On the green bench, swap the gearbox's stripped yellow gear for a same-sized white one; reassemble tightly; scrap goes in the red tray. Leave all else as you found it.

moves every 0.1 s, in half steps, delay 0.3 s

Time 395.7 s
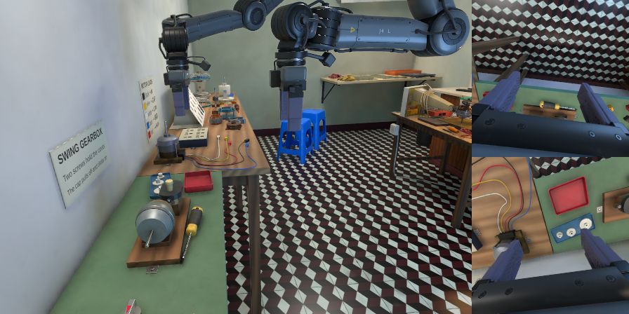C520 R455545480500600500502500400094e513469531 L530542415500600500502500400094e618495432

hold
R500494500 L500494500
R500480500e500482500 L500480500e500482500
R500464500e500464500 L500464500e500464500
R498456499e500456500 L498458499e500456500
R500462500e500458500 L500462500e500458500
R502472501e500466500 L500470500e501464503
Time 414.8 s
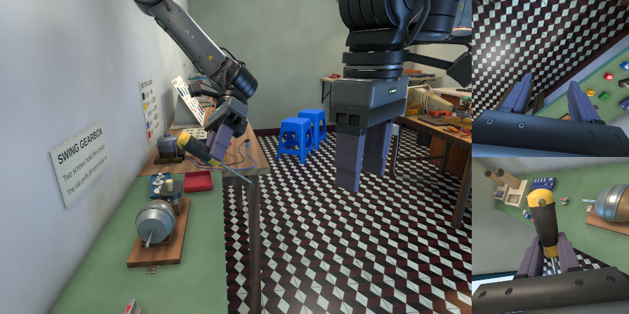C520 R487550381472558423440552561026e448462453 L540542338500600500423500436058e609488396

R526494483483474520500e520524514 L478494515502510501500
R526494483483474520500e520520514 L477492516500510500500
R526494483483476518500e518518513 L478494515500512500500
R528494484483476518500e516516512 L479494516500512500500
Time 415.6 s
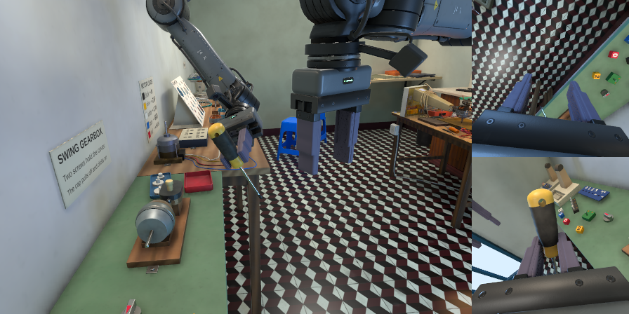C520 R498547374493530405409538519026e457472458 L531539345500600500414500450058e607490392

R529494487484474519500e511508502 L478494515500510500500
R529494487483474520500e512508500 L478494515502510501500
R529496487483474520500e510508499 L479494516502510501500
R529496487484476519500e510508499 L478494517500510500500
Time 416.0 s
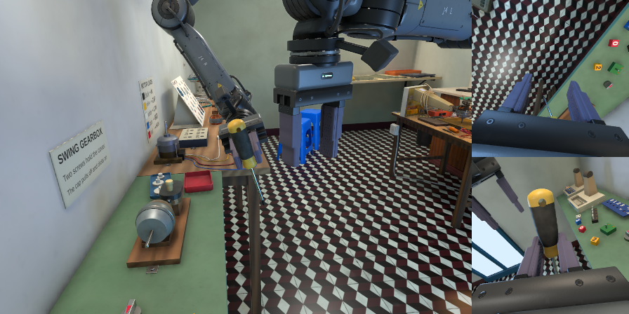C520 R505546370508518402403524496026e460475460 L525537348500600500410500457058e605491390

R525496489487476518500e508506498 L479494513500510500500
R521496491489480515500e504502498 L484496512500508500500
R513498494492488509500e504504498 L488498509500506500500
R508500498494494506500e503504499 L495498504
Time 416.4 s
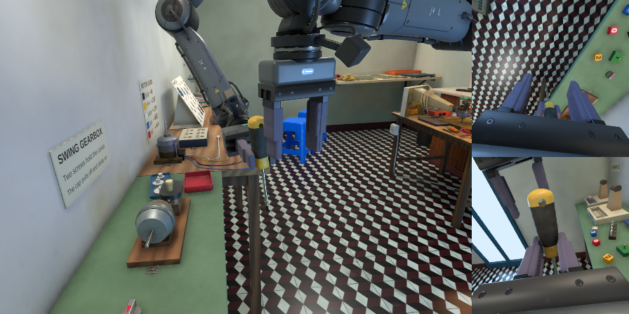C520 R511545367525508404403508475026e462477459 L521536351500600500407500464058e602492388

hold
hold
hold
hold
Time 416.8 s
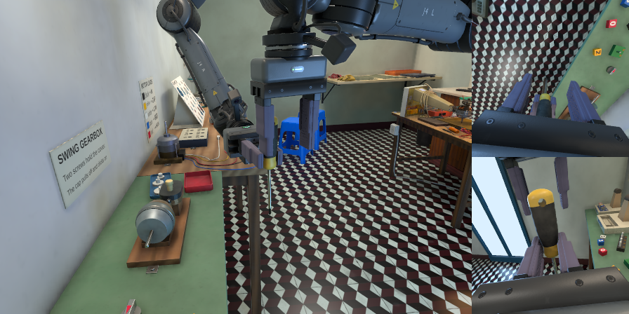C520 R514545366533505406406500467026e463477459 L519536353500600500406500467058e600492387

B501499496
B504499486
B508498473
B512496460
B516495450
L497500501 B519494441
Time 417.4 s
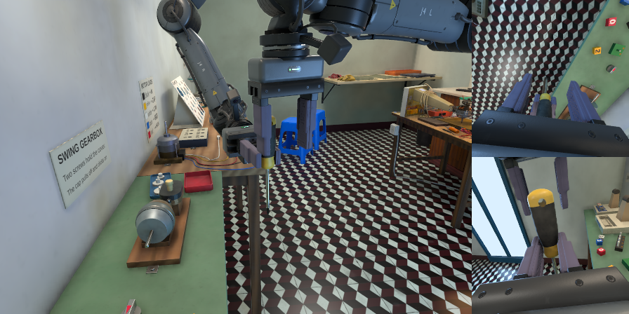C520 R512545367531505405405500469026e463477460 L517536353500600500405500469058e599492387

B520494434
B521493429
B523492426
B523492425
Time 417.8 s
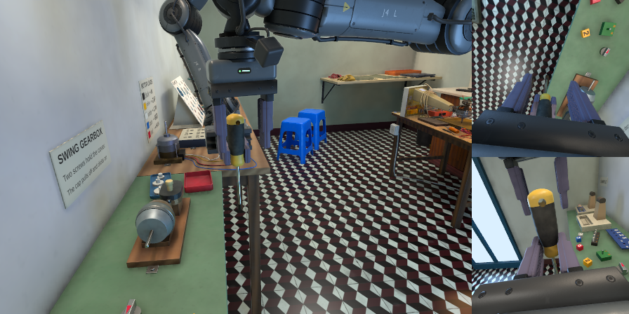C520 R497545372517505402401500483026e462477472 L499536358500600500401500483058e586492379

B522493427
B521493431
B519494437
B517495445
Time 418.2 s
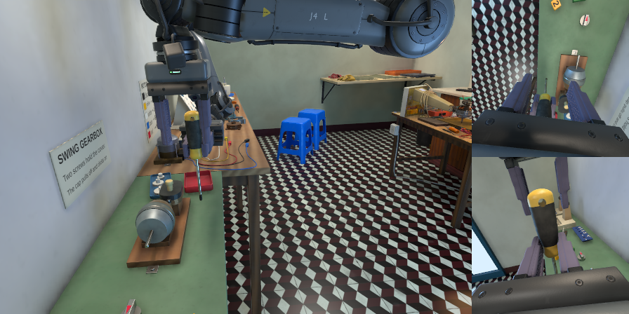C520 R478545382497505400400500503026e465477489 L478536368500600500400500503058e564492371

R501500498 B514496455
B510497466
B507498478
hold
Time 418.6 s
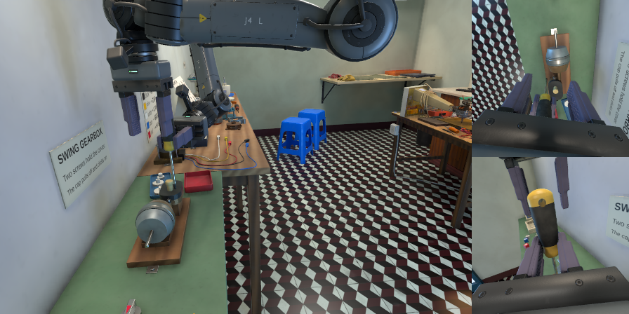C520 R460545398475505403403500525026e470477503 L456536384501600500403500525058e544492368

hold
hold
hold
hold
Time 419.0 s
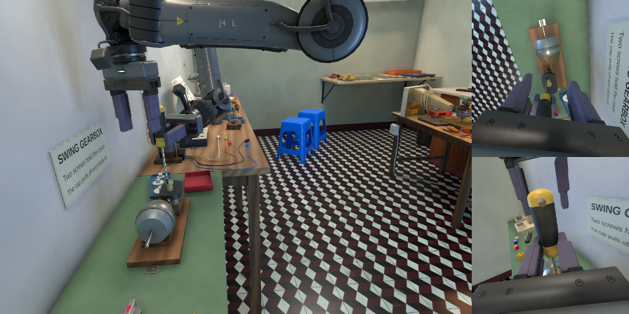C520 R455544404468505405405500532026e472477508 L450536391500600500405500532058e536492368

L505502512
L510504527
L514508543
L517510554
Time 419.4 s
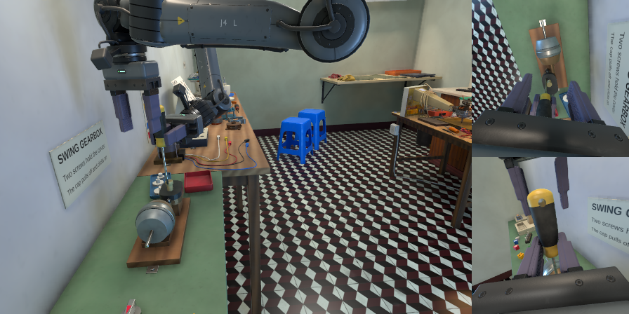C520 R455545404468505405405500532026e472477508 L450536390500600500405500532058e536492368

L518510552
L515508541
L510506527
L505502515
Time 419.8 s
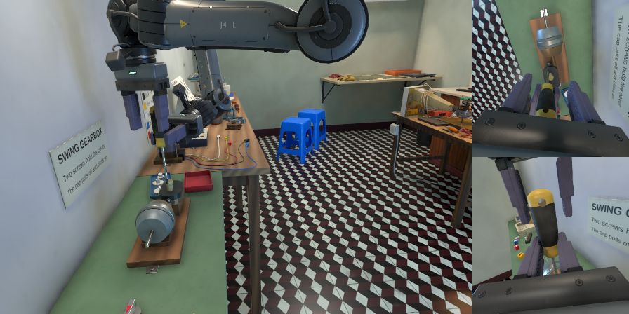C520 R455545404468505405405500532026e472477508 L453537399500600500405500532058e536492365

L501500505
hold
L500500500500500500460
L500500500500500500460
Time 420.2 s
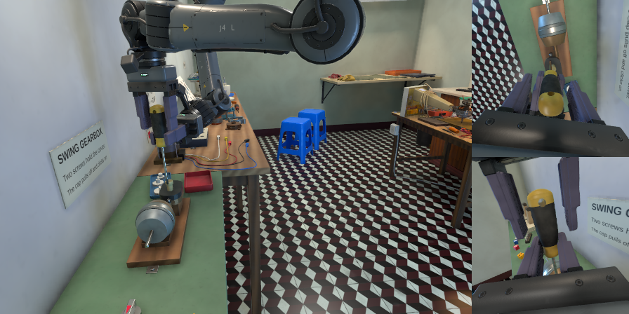C520 R455545404468505405405500532026e472477508 L456538405500600500405500532058e535492364

L500500500500500500460
hold
hold
L500500500500500500460
L500500500500500500469
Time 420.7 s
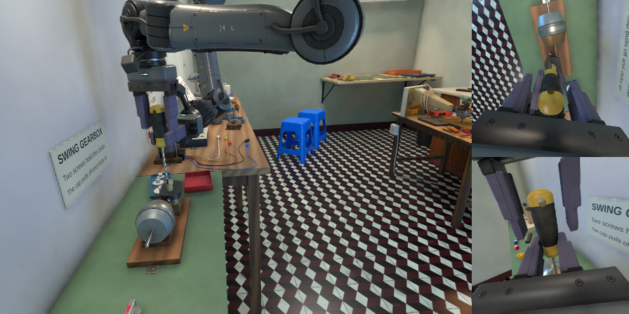C520 R455545404468505405405500532026e472477508 L456538406500600500405500532051e534492364

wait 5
R500500500500500500526
hold
hold
hold
hold
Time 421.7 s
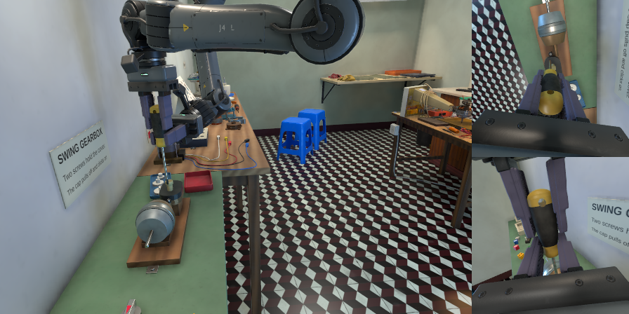C520 R455545404468505405405500532026e472477508 L456538406500600500405500532031e534492364

hold
R501500505 L500500500
R505500515
R511500532503500499500e511494537 L500502500500502500500
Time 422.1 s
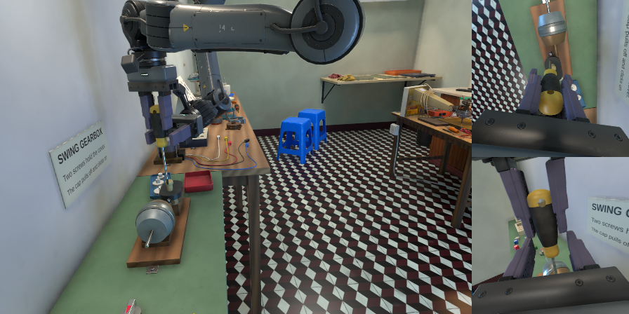C520 R455545404468505405405500532052e472477508 L456538406500600500405500532031e534492364

R518500552508500498500e516486565 L499504497500508500500
R524498570515500495500e516472588 L500510496501516498500
R527496581523500492500e517456602 L499514495501522498500
R527496573523500492500e520454593 L499514495502522501500
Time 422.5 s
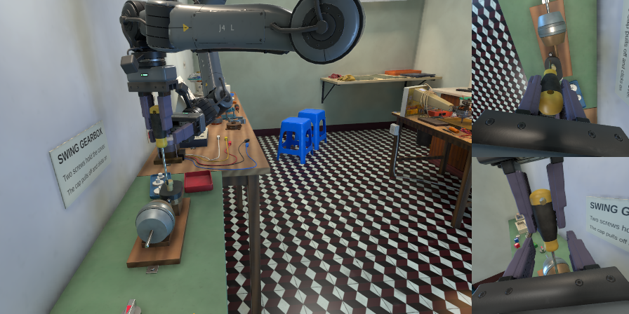C520 R457544409468507405405500532052e473477512 L456539406500600500406500533031e534492364

R518496552516500496500e522466566 L499510495502518501500
R512498528511500497500e517480538 L500506493500536500500
Re507492516 L499502497500572500500
R499500502500498500500 L500500500500598500500
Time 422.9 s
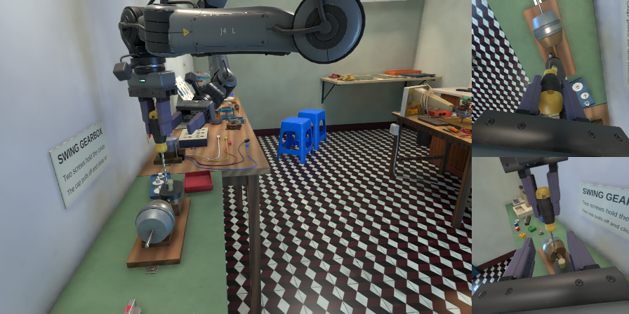C520 R462544425468522408405499532052e477469532 L455541405501600501412500547031e535492365

L501500498500604500500
L500500500500606500500
L500500500500608500500
L500498500500582500500
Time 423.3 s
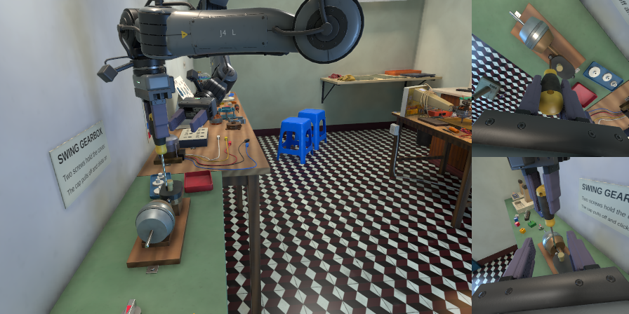C520 R463544427469526408405499532052e479466537 L455542404501600501452500588031e536492369

L500500500500538500500
L500500500
hold
hold
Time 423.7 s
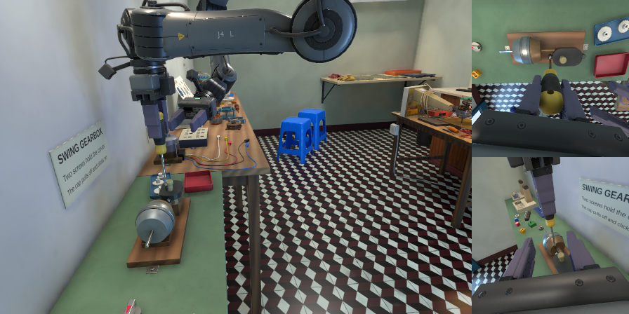C520 R463544427469526408405499532052e479466537 L455542404501600500517500599031e535492375

R500500504499506497510 L501518498501488498500
R498500508500510493500 L501532498501478498500
R496502514499516486500 L501524498500482500500
R493504519498524480500 L498508499502488501500
R493504524496528479500 L499506502502494501500
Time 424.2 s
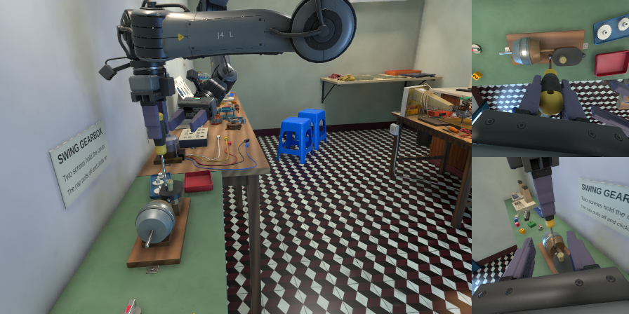C520 R463544427469526409405499532052e479466537 L455542404501600500516500599031e535492374

R495504525497530477500 L502512501
R492504525497530477500 L500512500
R493504524497528477500 L500510500500492500500
R494504527497528477500 L500506500500456500500
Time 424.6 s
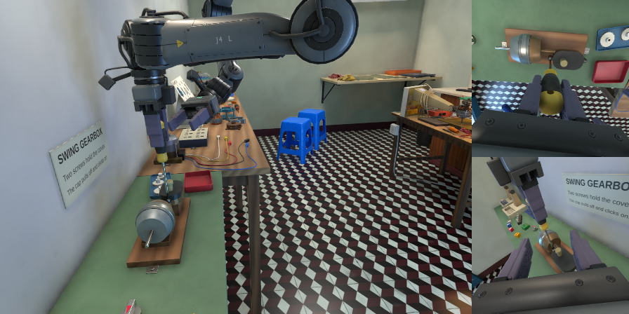C520 R462544431459529413412511546062e484467540 L455547404502600501504499600031e534492371

R494504527497530477500 L502506501500418500500
R495504525497530477500 L502506501499400502500
R497506526499530478500 L501506498500398500500
R496506528500528477500 L500506500500396500500
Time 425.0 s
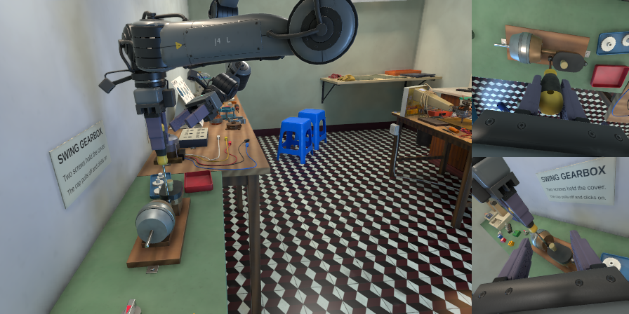C520 R460545437445536425429528565062e490468542 L455548404502600501490499600031e534493369

R496504528497530477500 L502506501500396500500
R497504526497530477500e510500503 L500506500500396500500
R498506524497528477500e505500503 L503506499500396500500
R496506528497528477500e507498504 L501506498500396500500
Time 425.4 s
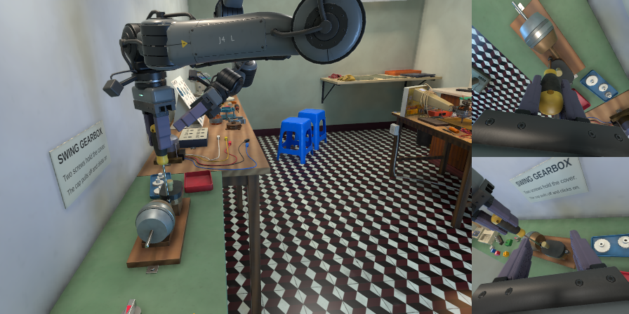C520 R459546443437546438452539578062e495468544 L455548404501600501424500565031e535492363

R498506527497530477500 L502506501498396499500
R498504527497530477500 L500506500498396499500
R498504527498530476500 L503506499500398500500
R500506528500528477500 L503506499500396500500
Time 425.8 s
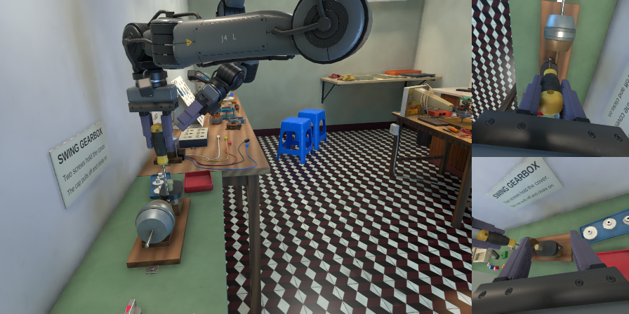C520 R458547448433554449474547584062e497468545 L455548404500600502400500502031e534492358

R499506525497528477500 L503506499500396500500
R498506527497530477500 L501506498498396499500
R501504526497530477500 L503506499500396500500
R501504526497528477500 L503506499500396500500
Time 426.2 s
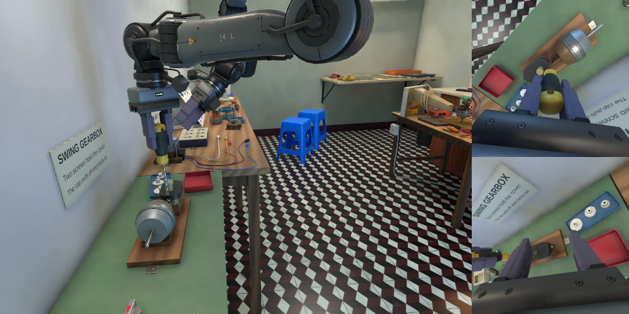C520 R458549455435567465506551586062e499467546 L455548404499600501434500424031e532492354

R501506526498528476500 L503506499500398500500
R501506526500530477500 L502506501501396498500
R500504523497530477500 L502506501501396498500
R502506524497528477500 L502506501500396500500e469502498
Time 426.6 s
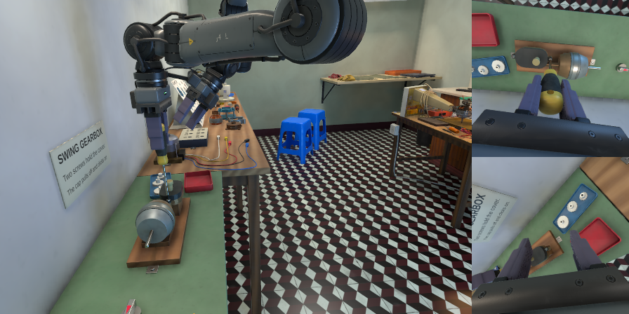C520 R458550460440576476531550581062e499466548 L455548404499600500497500400031e527492352

R503506527497528477500 L502506501500396500500
R503504523498528476500 L503506499500396500500
R503504523498530476500 L503506502500396500500
R505504524497530477500 L503506499500396500500e489500507
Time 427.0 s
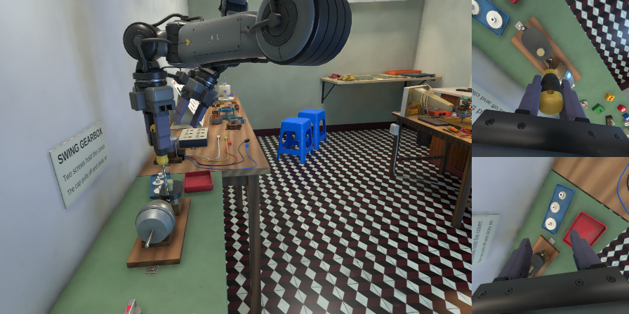C520 R458551466451587488559542569062e500464550 L455548404500600499575499434031e521493350

R507504525495528476500e528518488 L503506502500396500500
R505504524495528476500 L502506501500396500500e503502506
R503504523499526478500 L502506501500398500500e516504509
R507504516498518483500 L502506501499396502500e516502509
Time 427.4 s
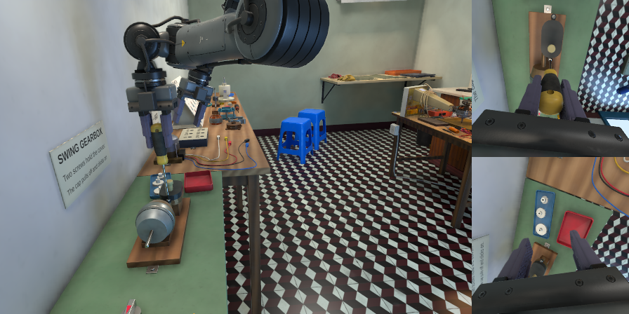C520 R458552471465594496579532552062e504463551 L455548404501600499600499506031e515492350

R504504509500512488500 L502506501500404500500
R501502505501506494500 L502506501500440500500
L503506499500478500500
hold
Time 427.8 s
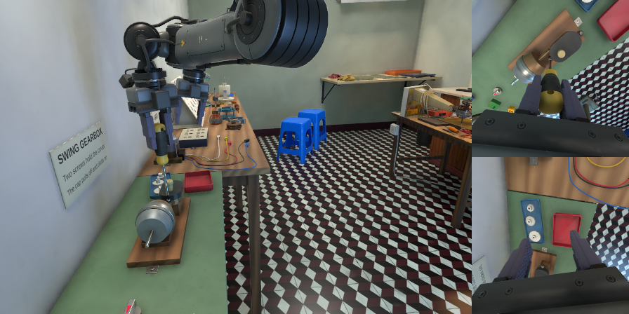C520 R459552476479598499591520536062e508469547 L455548404502600500566499575031e515492350

hold
R503500499499504497500 L500496500
R503500499500508493500 L500488500500506500500
R502500497497514489500 L501488498500544500500
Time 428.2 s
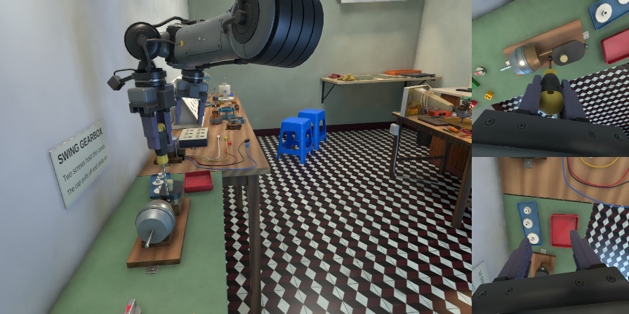C520 R459553476482598500593517533062e508470545 L455548404502600500544499590031e514492350

R503500499497518485500 L501494498500584500500
R508502502498520483500e476520470 L502500501500600500500
R504500500498520483500e465508480 L499500502502602501500
R502500501500516488500e467500490 L499498502503604499500
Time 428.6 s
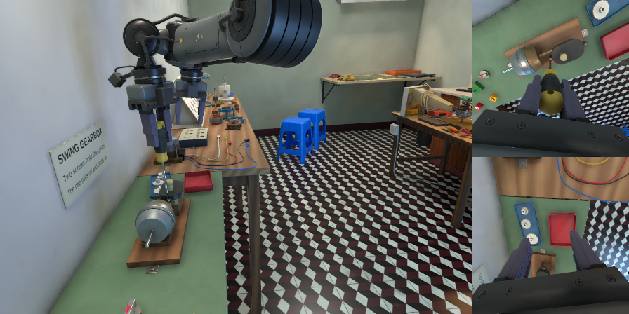C520 R459552476486599500595513527062e508473542 L455546403501600499556500583031e513492348

R502502501501510491500 L500500500500604500500
R503502499500506496500 L500502500500602500500
L500500500500602500500
R500500500 L500500500502604501500
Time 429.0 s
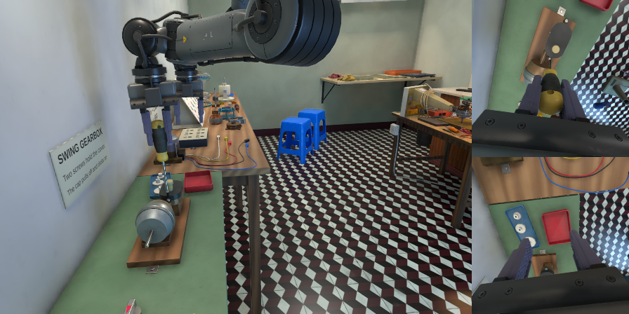C520 R460552476497600500599503515062e502475538 L455546404501600499596499529031e519492349

L500500500502604501500
L500500500500602500500
L500500500500602500500
L500500500500604500500
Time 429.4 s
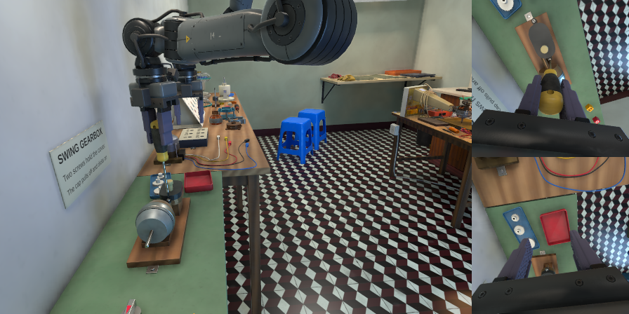C520 R460553476499600500599501511062e501476537 L455546404500600499588499452031e525492350

L500500500500604500500
L500500500500604500500
L499500502500602500500
L500502500500602500500
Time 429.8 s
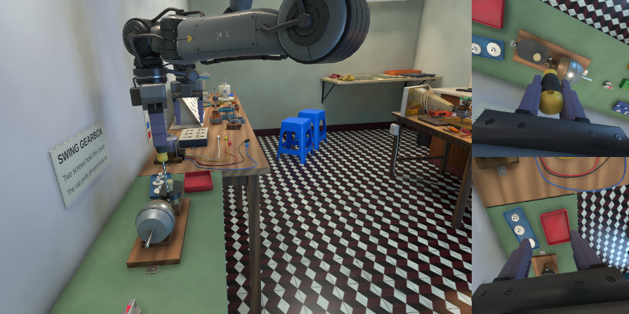C520 R460553476499600500599501511062e501476537 L455546404499600500518500402031e530492353

L500500500500602500500
L500500500500604500500
L500500500500604500500
L500500500500602500500
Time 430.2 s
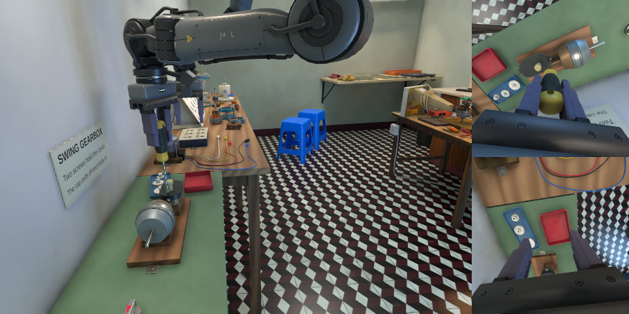C520 R460553476499600500599501511062e501476537 L455547404499600500442500418031e533492357

L500500500500602500500
L500500500500604500500
L500500500500604500500
L500500500500602500500
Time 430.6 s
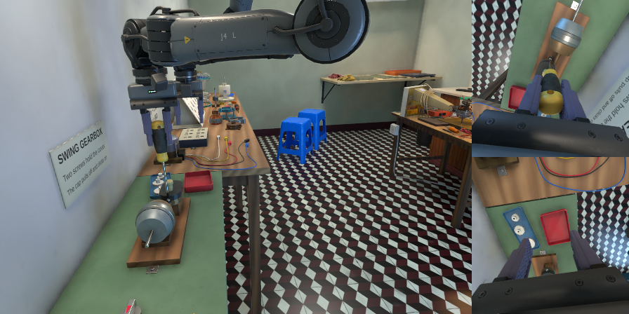C520 R460553476499600500599501511062e501476537 L455547404499600501403500474031e535492362

L500500500500602500500
L500500500500604500500
L500500500500604500500
L500500500500602500500
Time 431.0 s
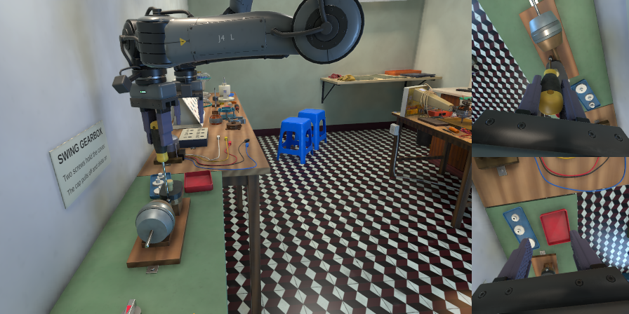C520 R460553476499600500599501511062e501476537 L455547404500600501419500559031e535492368

L500500500500602500500
L500500500500604500500
L500502500500596500500e492498518
L500506500501558498500
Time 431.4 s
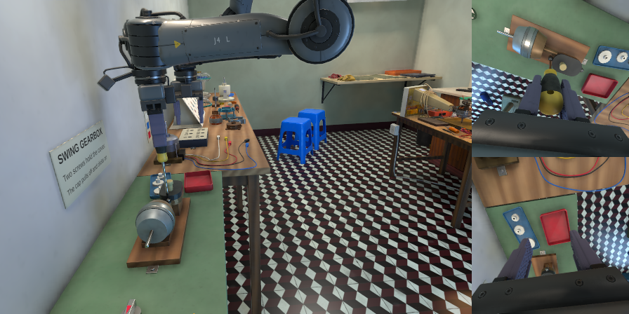C520 R460553476499600500599501511062e501476537 L456547404501600501485500599031e533492374

L501510498501520498500
L500510500
L500508500500492500500
L502506501500454500500
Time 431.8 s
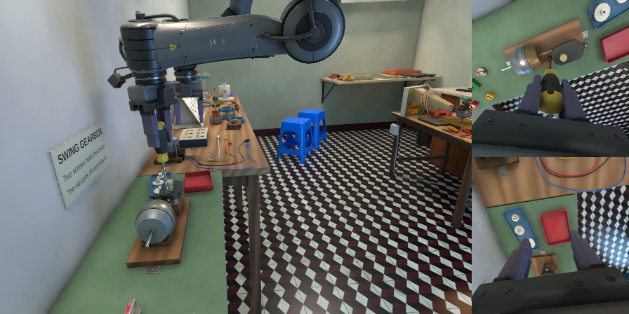C520 R460553476499600500599501511062e501476537 L456547404502600500548499588031e531492378

L502506501500416500500
L502506501500398500500
L502506501500394500500
L502506501499394502500
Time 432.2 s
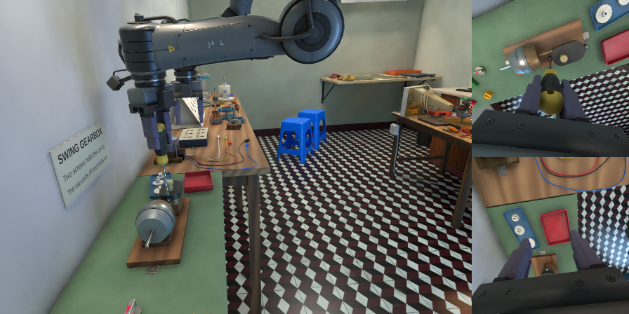C520 R460553476499600500599501511062e501476537 L455548404502600500536499593031e531492376

L502506501499394502500
L500506500500394500500
L501506498500394500500
L501506498500394500500
